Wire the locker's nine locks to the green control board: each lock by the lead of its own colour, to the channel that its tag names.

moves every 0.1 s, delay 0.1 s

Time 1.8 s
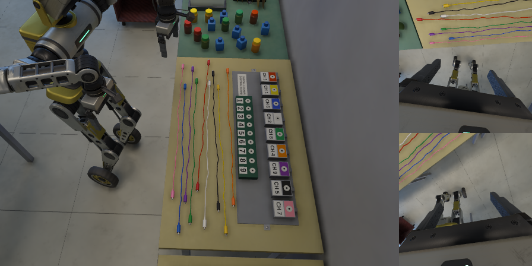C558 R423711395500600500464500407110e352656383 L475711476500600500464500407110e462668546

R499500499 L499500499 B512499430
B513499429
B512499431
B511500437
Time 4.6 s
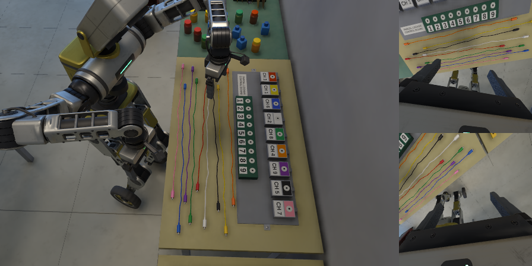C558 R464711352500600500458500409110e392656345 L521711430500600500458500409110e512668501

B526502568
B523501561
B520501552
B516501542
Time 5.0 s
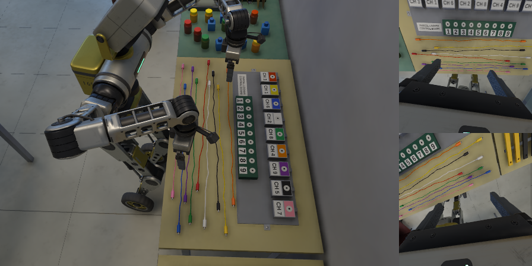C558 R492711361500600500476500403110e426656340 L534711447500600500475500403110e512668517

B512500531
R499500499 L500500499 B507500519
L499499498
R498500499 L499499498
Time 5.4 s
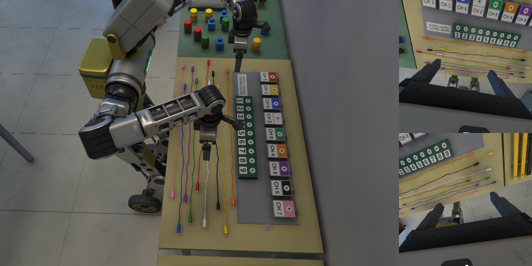C558 R509711368500600500487500401110e443656340 L540711460500600500487500401110e511668524

hold
hold
hold
hold
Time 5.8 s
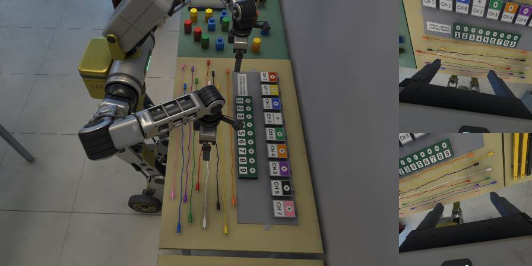C558 R509711368500600500488500401110e443656340 L540711459500600500487500401110e511668524

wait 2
L500501499
L498503496498499501500
L496506493496499502500
L495509490494498504500e501502501
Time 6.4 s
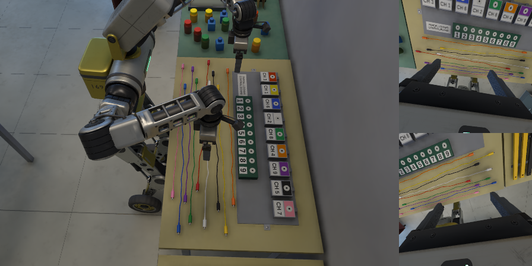C558 R509711368500600500488500401110e443656339 L540712459499600499488499401110e511669524

L493511486493497505500e500501501
L491512483491496506500e501503501
L488514480490495507500e502505502
L487515478488493509500e502505503
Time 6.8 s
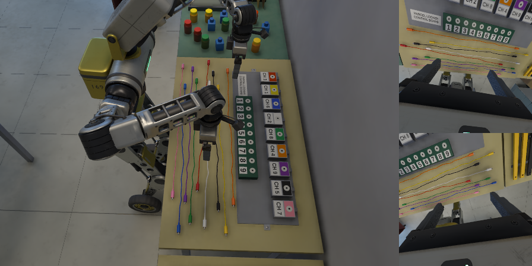C558 R509711368500600500488500401110e443656340 L537715454493599490491490401110e511670525

L485515475487492511500e503507503
L484514473486490512500e503508503
L483513471485487514500e503508504
L483512471485484516500e503508504
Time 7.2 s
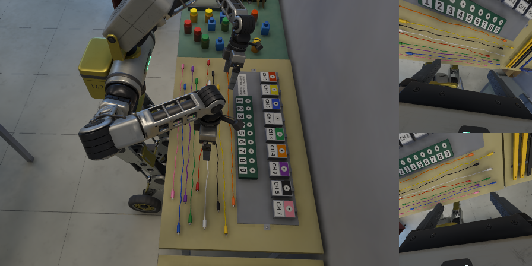C558 R509711368500600500488500401110e443656340 L530723442479593469508470405110e513673526

L485510471485482518500e503509504
L487509471485480519500e503510504
L491507472486477521500e503512505
L496507474487474523500e503512505
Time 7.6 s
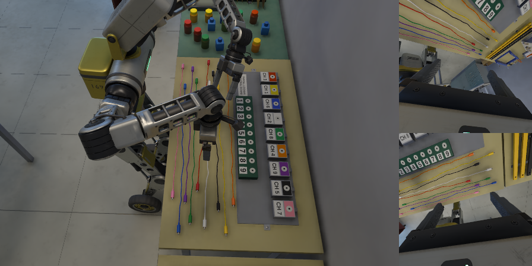C558 R509711368500600500488500401110e443656339 L523727429468576443543457420110e514676527

L502509478489471524500e502511505
L507512482490469525500e502511506
L513515487492466526500e502512506
L519521494495464527500e502513506
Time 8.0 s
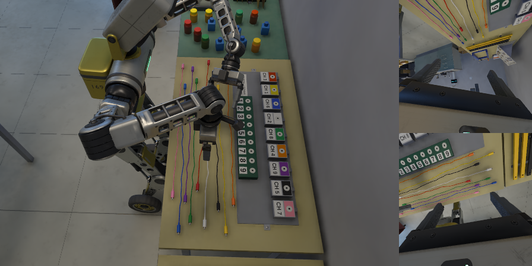C558 R509711368500600500488500401110e443656339 L522731420472556422580468449110e515681529

L523528502497463528500e502513504
L524533509499461529500
L525537515502458530500
L524539520503456532500
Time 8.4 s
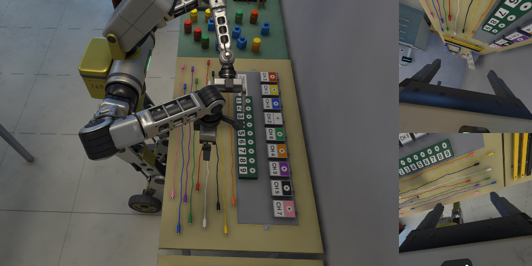C558 R509711368500600500488500401110e443656339 L532743419503545411599512510110e516687531

L520540525503454533500
L516540530503452533500
L510540534504452532500e504506492
L502540539505452530500e504504491
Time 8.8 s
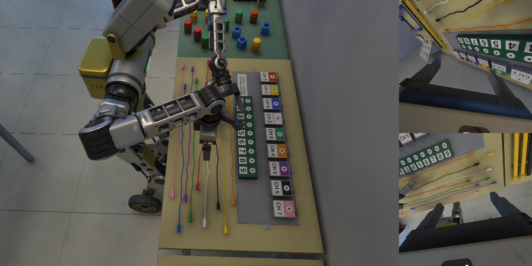C558 R509711368500600500488500401110e443656339 L540759428532557425562548562110e517691531

L493539545507452527500e503504493
L484536550510453524500e503505493
L478531553513455520500e504504492
L473525553514458516500e504503490
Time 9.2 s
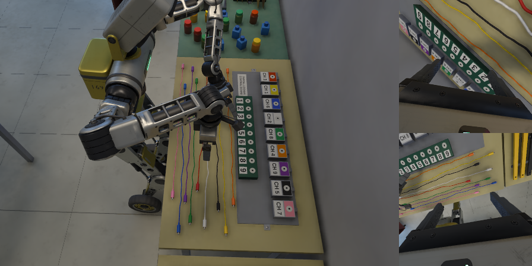C558 R509711368500600500488500401110e443657340 L539778449543584467472548583110e518693528

L469519553516461513500e503505492
L466512551518464510500
L465504548519468508500
L466498545519472505500
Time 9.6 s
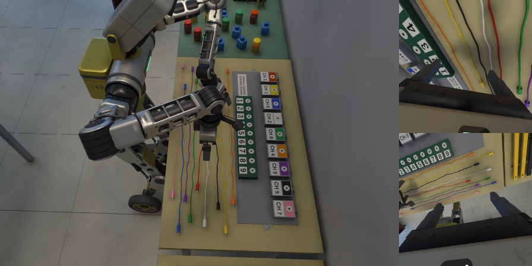C558 R509711368500600500488500401110e443656340 L526787472532594512421519558110e520696525

L468493541519476503500
L471489536519479502500
L475487531518483501500e502504496
L478486527516486500500e501506497
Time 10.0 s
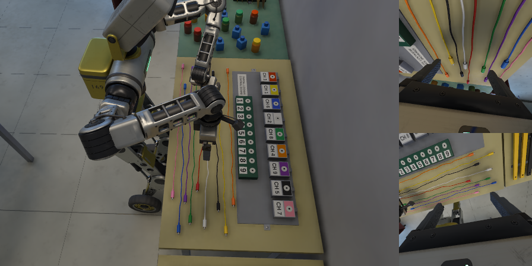C558 R509711368500600500488500401110e443656340 L512784491515586548404502527110e520697523

L482486523515489499500e501505497
L485487518513492499500
L488488513510494499500
L492490510508495499500
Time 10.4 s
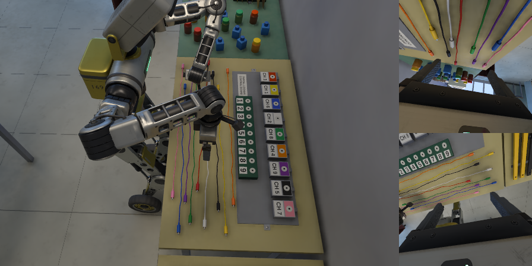C558 R509712368500600500488500401110e443656340 L504779501507575566401500511110e521699521

L495494507506497500500
L498497503
L499499501
hold
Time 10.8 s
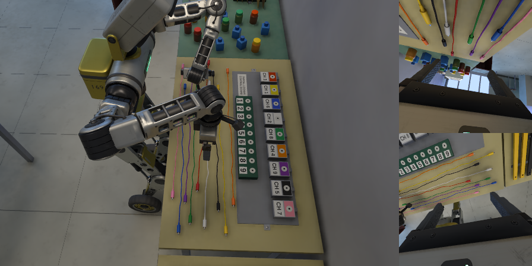C558 R509711368500600500488500401110e443656340 L501775505504567574400500505110e521699520

hold
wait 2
R500501500501501500500
R500501500502504499500
R501502499504506498500e494501497
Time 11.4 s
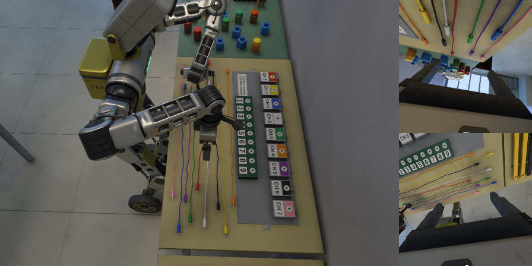C558 R509711368500600500487500401110e443657339 L501775505504567574400500505110e521698520

R502502499506508497500 Le500503502
R502503499507510497500e491503495
R503503499509512497500e489504496
R503503499511514496500
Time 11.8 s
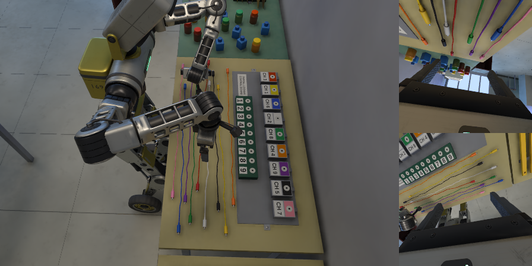C558 R510712368505600508475509403110e440658338 L501775505504567574400500505110e521699521

R504504499512516496500e487509493
R506504499514518496500e486507494
R507503500516520496500e485510492
R508502500518522496500e485513491
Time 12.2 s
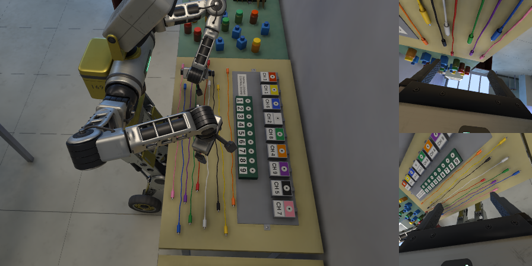C558 R511714367513597522457525413110e434661335 L501775505504567574400500505110e521699521

R510502499520523497500e485515491
R512502499522524497500e485518491
R514501500524525498500e486520490
R515500500526526499500e487521490
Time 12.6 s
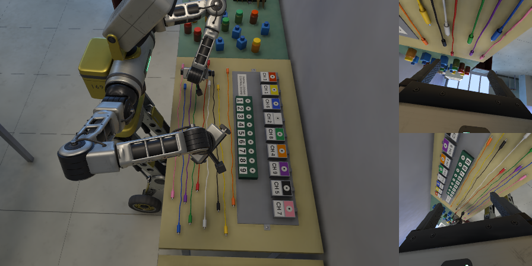C558 R516715367532584544432553448110e427668331 L501775505504567574400500505110e521699521

R516500499528526500500
R518500498530526502500
R519500498532526503500
R520501498534526505500e495528492
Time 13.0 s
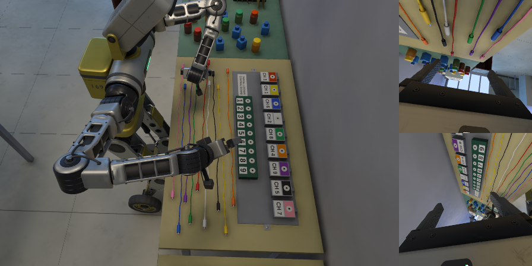C558 R522715367551565557423564496110e422678327 L501775505504567574400500505110e521699521

R521503498535525507500e499530492
R522506498536524508500e502529493
R522508499537523510500e505528494
R522511501537521512500e510527495
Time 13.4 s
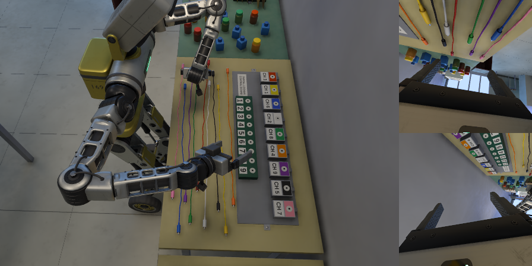C558 R532716365573535559431538562110e421690324 L501775505504567574400500505110e521699521

R522516503537520514500e513526495
R522520506536519515500e515524496
R520523509535518516500
R518530508533518519500
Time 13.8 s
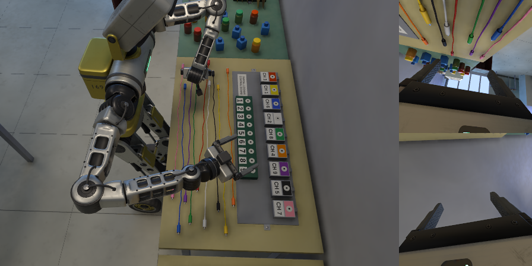C558 R541722366584519551450490586110e426702322 L501775505504567574400500505110e521699521

R515536505530518521500e519516499
R510542503527519522500e520512500
R505547504523520523500e521507501
R499551504520520524500e521504501
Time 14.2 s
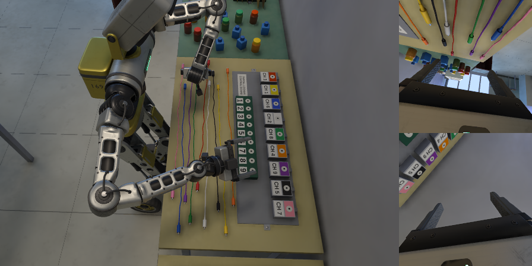C558 R549738369591524534490434574110e435709321 L501775505504567574400500505110e521699521

R492555503517521525500e522501502
R486555499512522526500e521502503
R482550492506523525500e520500503
R478544487501523523500e519498503
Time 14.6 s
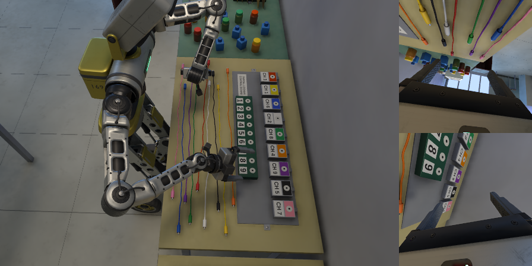C558 R546761370586550514537422550110e444710322 L501775505504567574400500505110e521699521

R474536483497522521500e519495504
R469531481495520521500e517493504
R466525479492519520500e515492503
R464520478490518518500e515493504
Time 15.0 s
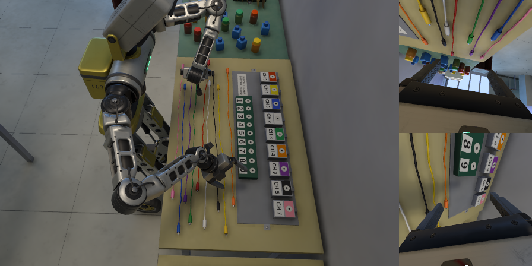C558 R535778364565575488574441532110e452708323 L501775505504567574400500505110e521699521

R464514477489517517500e514493504
R464508477488516516500e514492504
R464502477487514514500e512491504
R466498478486512513500e511491504 Le500499499
